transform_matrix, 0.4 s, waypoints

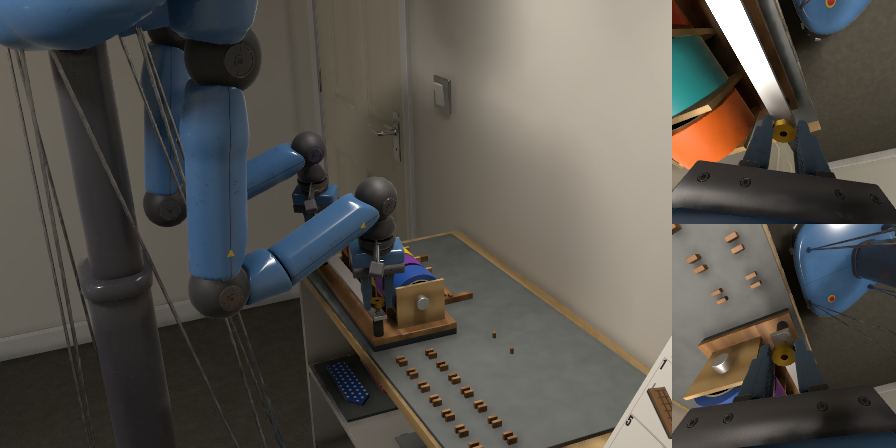R 337 -117 111, 3 18 -98, -98 20 0, 28. L 347 246 109, 11 17 -98, -83 56 1, 29. Base. Camera -152 -1403 814, 29 88 -37, 94 -33 -7
right matrix: -0.202 -0.979 0.034 0.337 -0.962 0.205 0.181 -0.117 -0.184 0.004 -0.983 0.111; gripper: 0.028
left matrix: -0.553 -0.826 0.106 0.347 -0.810 0.563 0.166 0.246 -0.197 0.006 -0.980 0.109; gripper: 0.029
base: 0.000 0.000 0.000

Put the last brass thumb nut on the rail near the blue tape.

right matrix: -0.202 -0.979 0.034 0.338 -0.962 0.205 0.181 -0.117 -0.184 0.004 -0.983 0.106; gripper: 0.000
left matrix: -0.553 -0.826 0.107 0.346 -0.810 0.563 0.166 0.246 -0.197 0.005 -0.980 0.105; gripper: 0.000
